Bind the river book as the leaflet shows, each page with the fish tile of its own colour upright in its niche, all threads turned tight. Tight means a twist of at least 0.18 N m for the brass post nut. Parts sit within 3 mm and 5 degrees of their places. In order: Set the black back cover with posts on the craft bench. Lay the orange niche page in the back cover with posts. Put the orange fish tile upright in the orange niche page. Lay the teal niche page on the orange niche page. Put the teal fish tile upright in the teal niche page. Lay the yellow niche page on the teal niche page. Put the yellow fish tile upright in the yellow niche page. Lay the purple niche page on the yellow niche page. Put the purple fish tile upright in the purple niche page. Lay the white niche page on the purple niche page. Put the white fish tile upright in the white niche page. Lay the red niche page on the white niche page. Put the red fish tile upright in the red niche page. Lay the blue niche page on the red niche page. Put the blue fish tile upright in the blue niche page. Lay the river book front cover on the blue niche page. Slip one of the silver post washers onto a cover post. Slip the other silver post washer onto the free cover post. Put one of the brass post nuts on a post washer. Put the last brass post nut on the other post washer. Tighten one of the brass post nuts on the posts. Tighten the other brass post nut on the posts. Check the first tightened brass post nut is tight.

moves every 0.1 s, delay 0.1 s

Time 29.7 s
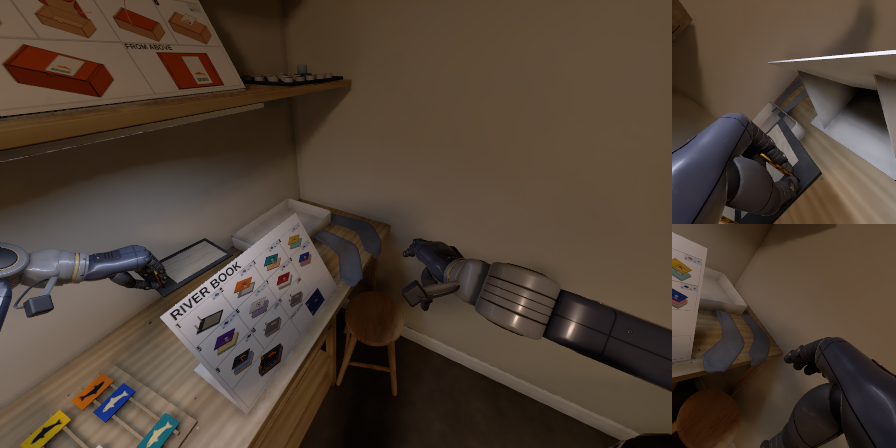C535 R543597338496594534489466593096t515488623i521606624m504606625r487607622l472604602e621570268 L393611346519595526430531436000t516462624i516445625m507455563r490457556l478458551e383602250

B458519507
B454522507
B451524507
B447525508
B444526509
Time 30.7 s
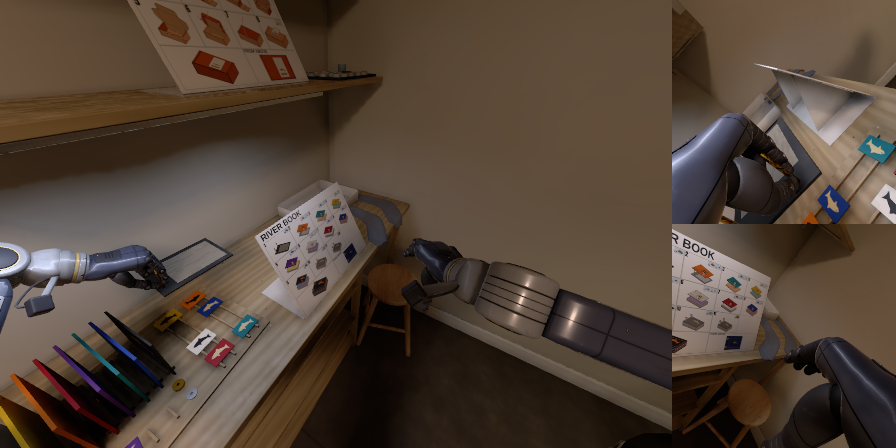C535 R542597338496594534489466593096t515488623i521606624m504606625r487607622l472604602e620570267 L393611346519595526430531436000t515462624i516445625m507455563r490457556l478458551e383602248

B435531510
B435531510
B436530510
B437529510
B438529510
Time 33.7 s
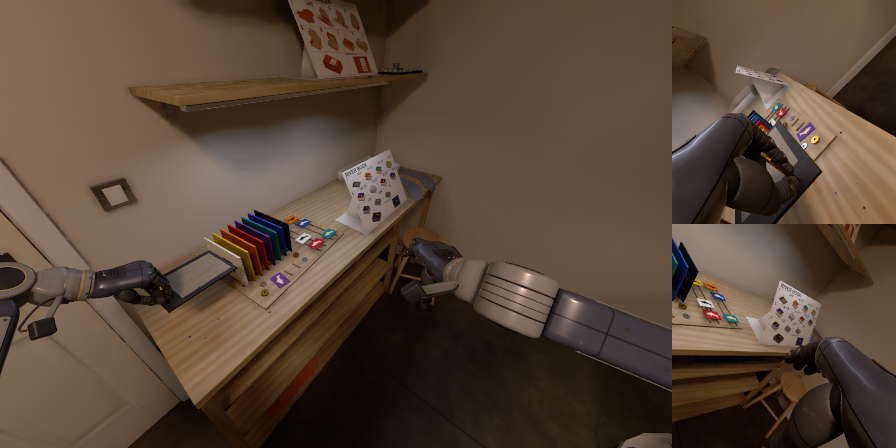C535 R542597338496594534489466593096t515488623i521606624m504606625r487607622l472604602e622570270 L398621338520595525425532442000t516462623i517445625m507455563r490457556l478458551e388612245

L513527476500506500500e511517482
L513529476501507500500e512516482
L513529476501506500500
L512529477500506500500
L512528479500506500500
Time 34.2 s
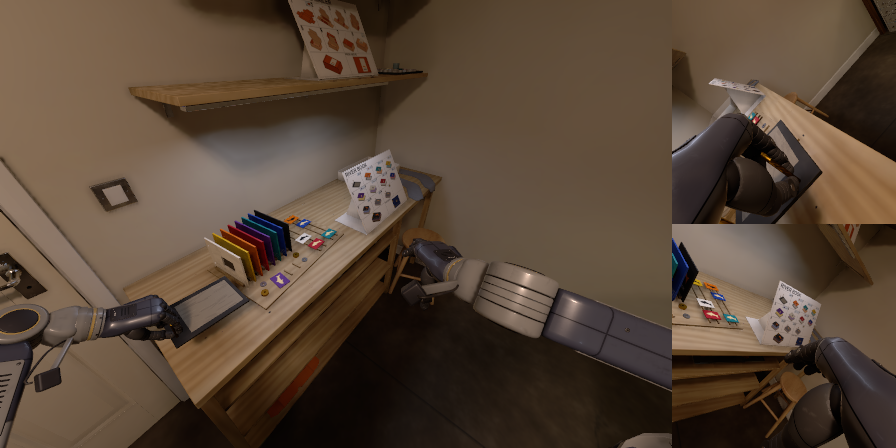C535 R542597338496594534489466593096t515488623i521606624m504606625r487607622l472604602e622570271 L405637326523595523419532450000t516462623i517445625m507455563r490457556l478458551e396622236

L510526482500505500500
L508524484500504500500
L506521488
L505518492501502500500
L502514495e503502496
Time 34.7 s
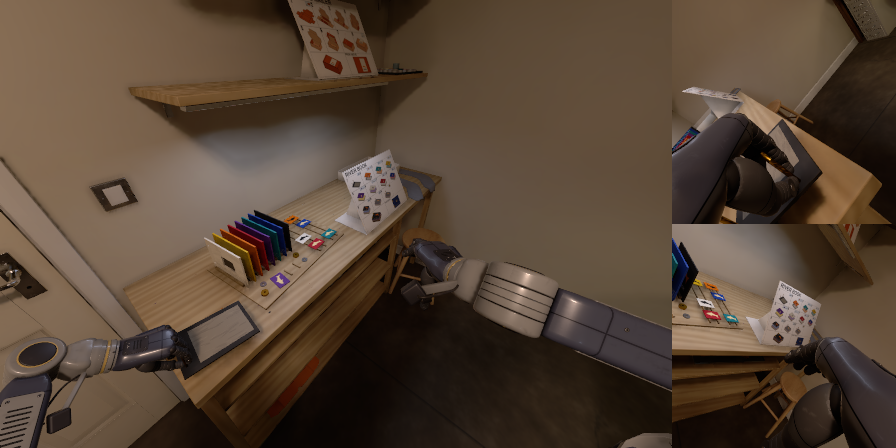C535 R542597338496594534489466593096t515488623i521606624m504606625r487607622l472604602e622570271 L409651318524595521416532456000t516462623i517445625m507455563r490457556l478458551e404628231

L500510498
L500505499
L501501499500500500500
hold
hold
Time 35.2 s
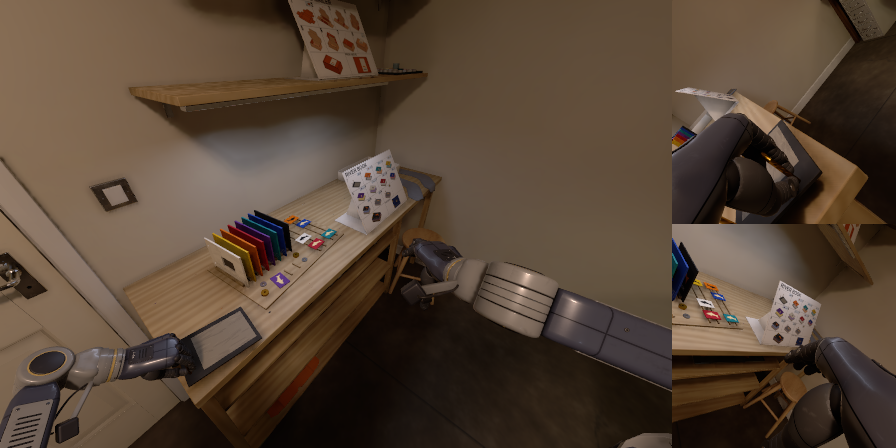C535 R542597338496594534489466593096t515488623i521606624m504606625r487607622l472604602e622570271 L410655317524595521415531457000t516462623i517445625m507455563r490457556l478458551e404628230

L501500500500498500500
L501502500501497500500
L501504500501496500500
L501504500501496499500
L501504500
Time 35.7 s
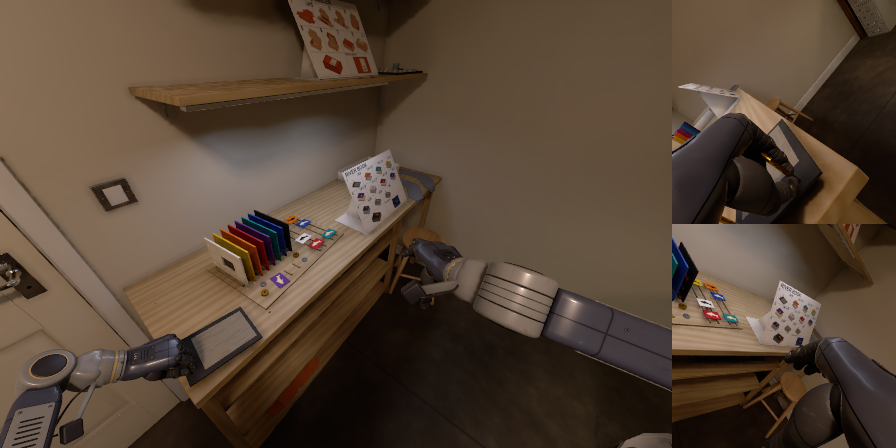C535 R542597338496594534489466593096t515488623i521606624m504606625r487607622l472604602e622570271 L410657317523595523417531453000t516462623i517445625m507455563r490457556l478458551e407629229

L500505499
L500505499500500501500
L501504499499500502500
L501504500498500503500
L501504500497500503500
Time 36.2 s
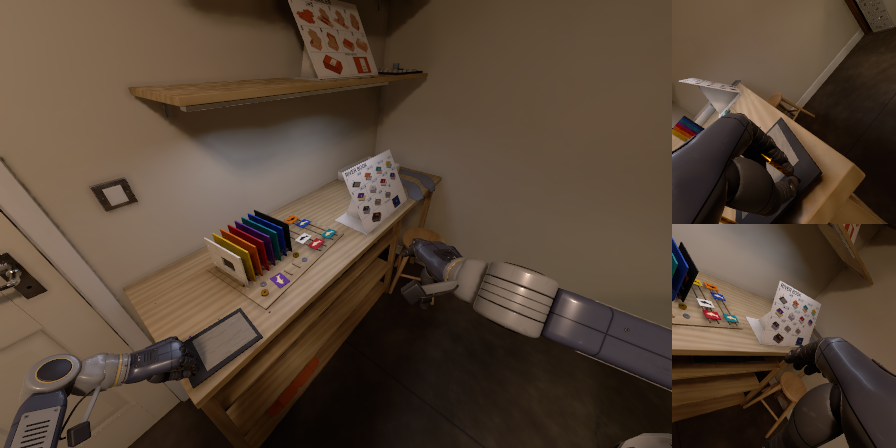C535 R542597338496594534489466593096t515488623i521606624m504606625r487607622l472604602e622570271 L410660318522595522418530452000t516462623i517445625m507455563r490457556l478458551e407630229

L500502500497500503500
L500501499497499503500
hold
L501500499500500501500
hold
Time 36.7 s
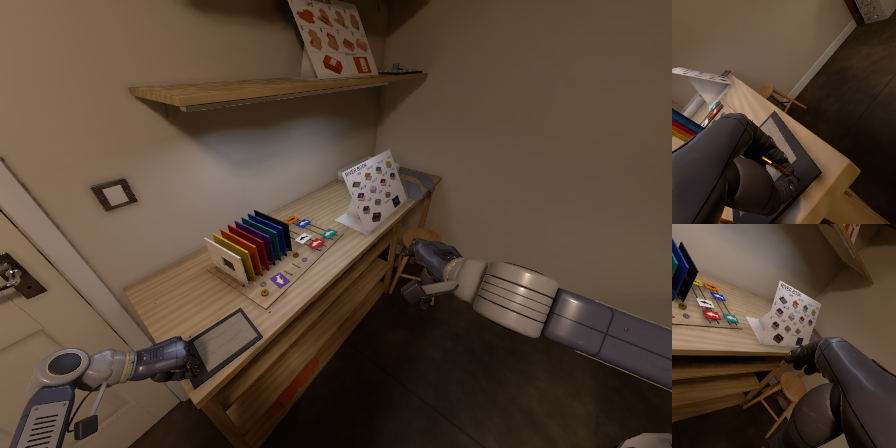C535 R542597338496594534489466593096t515488623i521606624m504606625r487607622l472604602e622570271 L410661318517597517417524450000t516462623i517445625m507455563r490457556l478458551e407629230

hold
Lt501494498i501507497
Lt500498499i500502499
Lt500501500i500499500
Lt500502500i500498500
Lt500503500i500497500
Lt500504500i500496500
Lt500507500i499492500m500499504r500500503l500502504
Lt500507501m500501506r500501504l500501503
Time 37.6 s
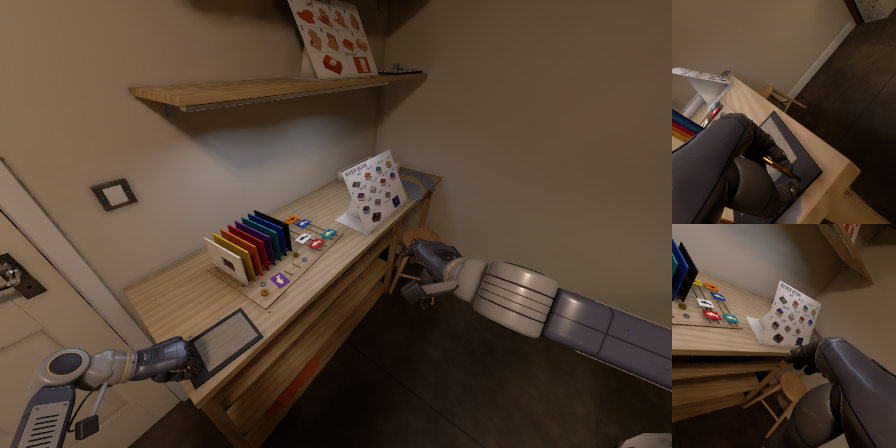C535 R542597338496594534489466593096t515488623i521606624m504606625r487607622l472604602e622570271 L410661318517597517417524450003t516466623i517441625m507455563r490457556l478458551e407629230

Li499494501m499501509r500502507l501502506
Li499497501
L500498499t499502500m500499503r500500503l500500503
L499490501m500500502r500500502l500500502
L498481502m500500502r500500502l500500502
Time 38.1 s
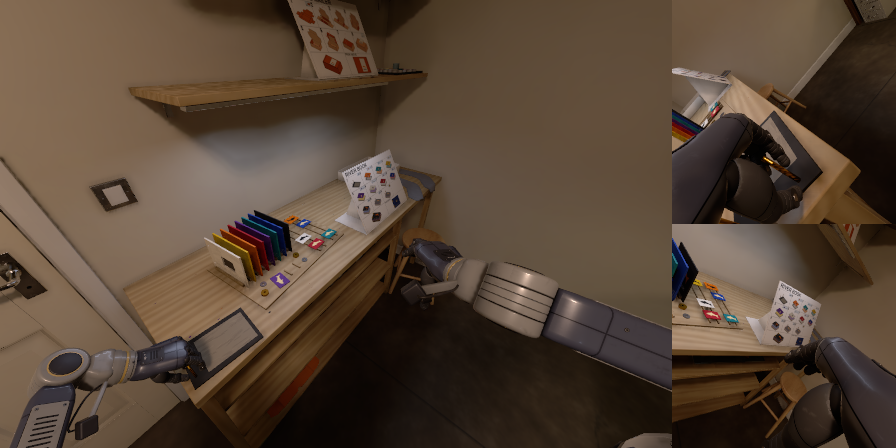C535 R542597338496594534489466593096t515488623i521606624m504606625r487607622l472604602e622570271 L410661318517597517417524450013t515472624i515433626m506456572r490459563l478460557e406629230

L499470501
L500461500e484489504
L500457501499499500500m500500501r500501501
L498455503498498500500
L496452509497494501500
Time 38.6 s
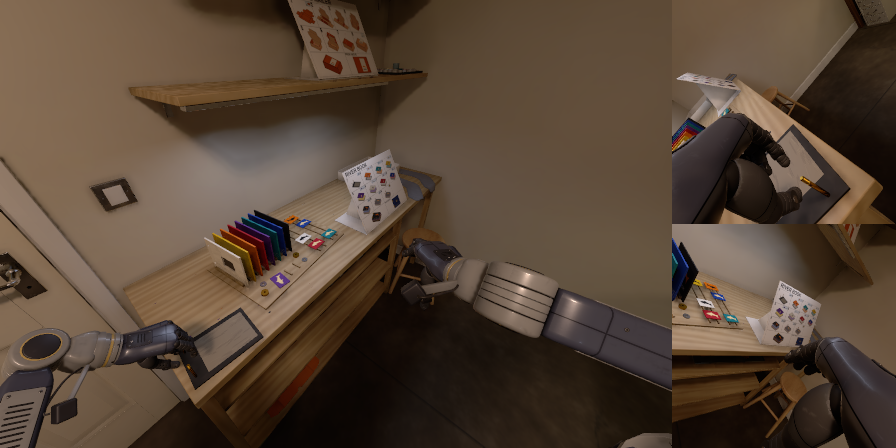C535 R542597338496594534489466593096t515488623i521606624m504606625r487607622l472604602e622570271 L409641319517597517417523449013t515473624i515433626m506457574r490460566l478461559e398623233

L494449515495491502500e473472519
L493448517494490503500e471466522
L493451516494490503500e475466522
L496470509497494501500
L499490502
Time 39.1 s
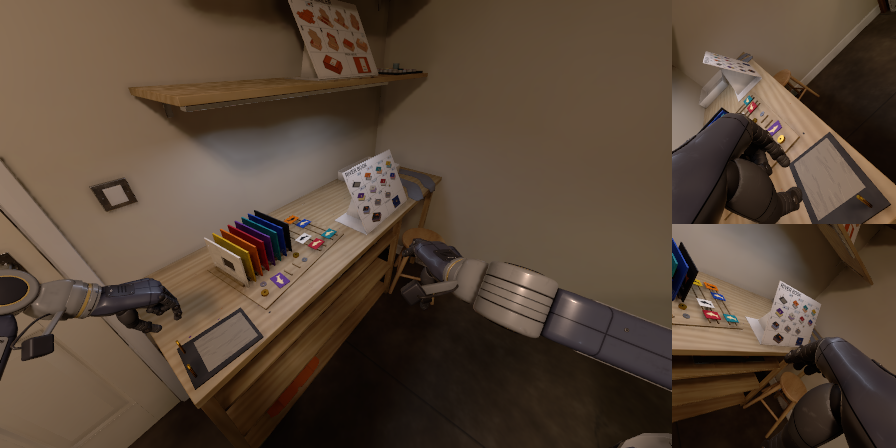C535 R542597338496594534489466593096t515488623i521606624m504606625r487607622l472604602e622570271 L406615327510599509426514435013t515473624i515433626m506457574r490460566l478461559e385608243

hold
hold
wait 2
L500500499
hold
L499500498
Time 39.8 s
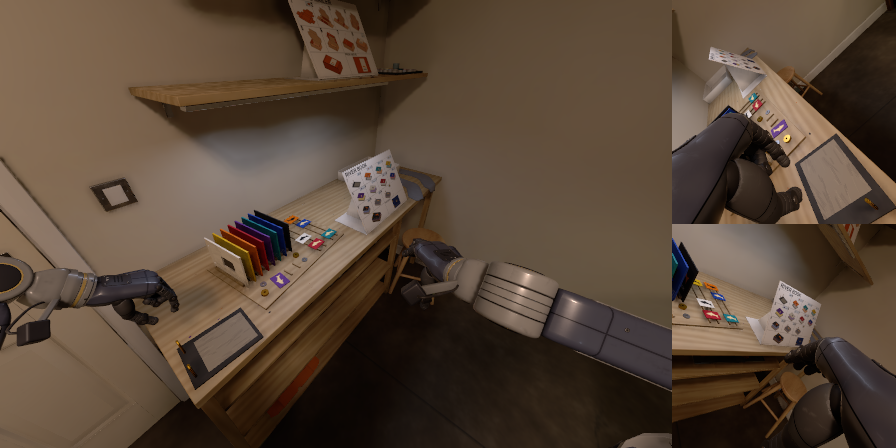C535 R542597338496594534489466593096t515488623i521606624m504606625r487607622l472604602e622570271 L406614327511599509426514434013t515473624i515433626m506457574r490460566l478461559e385608243

hold
L500500499
hold
Lt500504501i500494501m500500504
Lt500516503i500484502m499495523
Lt500529502i502471501m498472544
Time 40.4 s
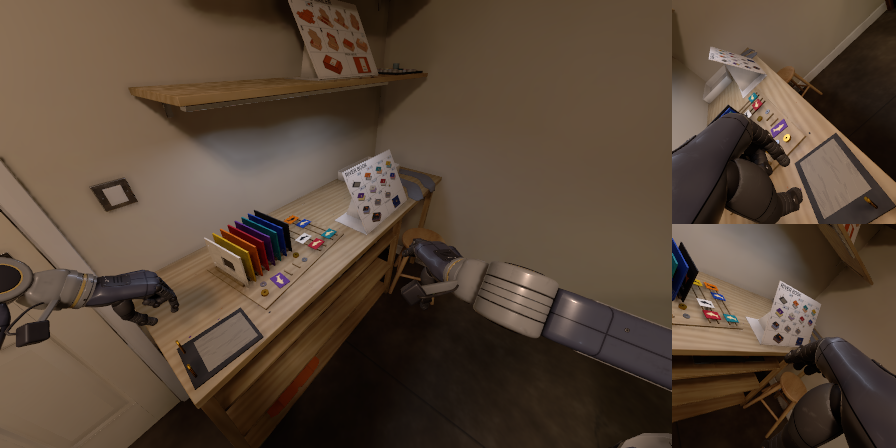C535 R542597338496594534489466593096t515488623i521606624m504606625r487607622l472604602e622570271 L405615327511599509426514434021t515478625i515427627m506457581r490460566l478461559e385608243

Lt501533498i506470498m498449545
Lt501524496i507478496m499443527
Li506489497m502467508
Lm502482500
hold
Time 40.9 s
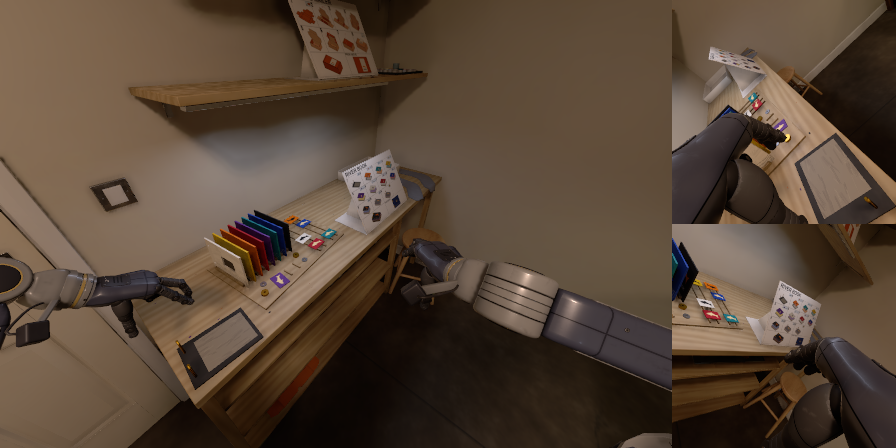C535 R542597338496594534489466593096t515488623i521606624m504606625r487607622l472604602e622570271 L405615327511599509426514434096t515511623i523398625m505399626r490460566l478461559e385608243

hold
Li501497499
Ri501500500r500489501l500498501
Ri502500500m501500500r500458494l502476507
Rm502500500r502436467l506446496
Ri502500500m502500500r503448447l507438468
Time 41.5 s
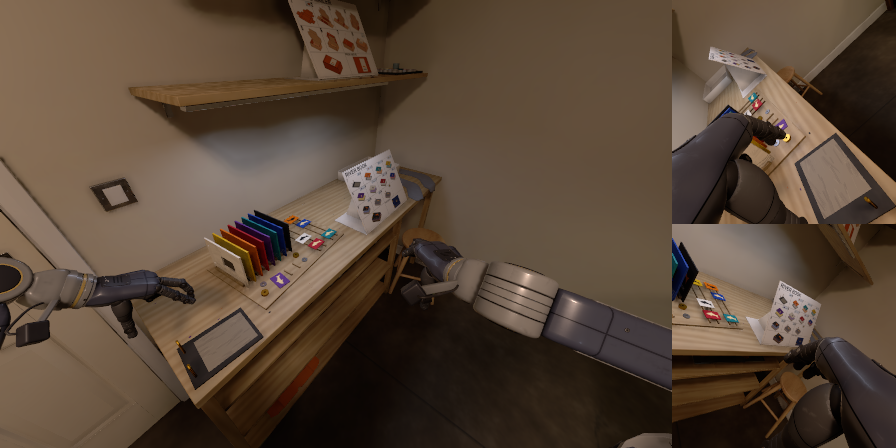C535 R542597338496594534489466593096t515488623i522605624m504606625r487579621l473590608e622570271 L405615327511599509426514434096t516512623i524396625m506394626r490460566l478461559e385608243

Rr502477454l504461454
Rr501497475l502488462
Rr500500493
Rr500500498
Rr500500498l500500498 B501498502
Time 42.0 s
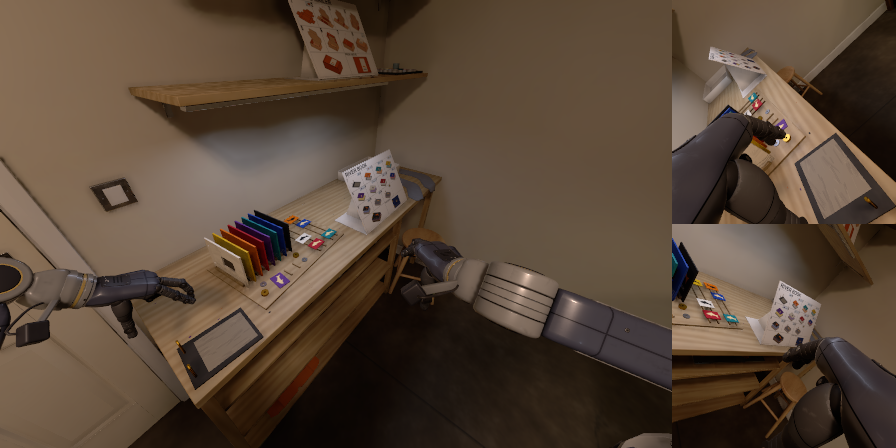C535 R542597338496594534489466593096t515488623i524605624m506606625r490540567l479539561e622570271 L405615327511599509426514434096t516512623i524395625m506394626r490460566l478461559e385608243

Rr500500499 B505493508
B510486516
B514479525
B519473532
B523467539
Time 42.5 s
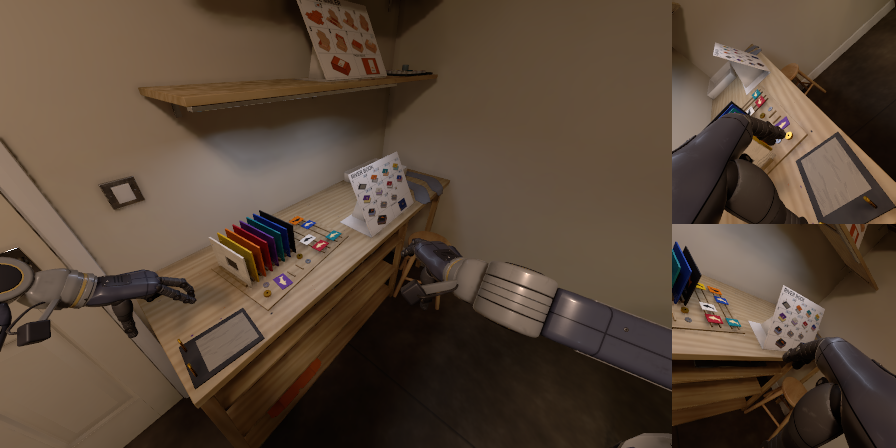C535 R543597339496594534489466593096t515488623i524605624m506606625r490540566l478539560e623570274 L406615327511599509426514434096t516512623i524395625m506394626r490460566l478461559e387608244

B527461545
B531457551
B535453556
B537450560
B539448564
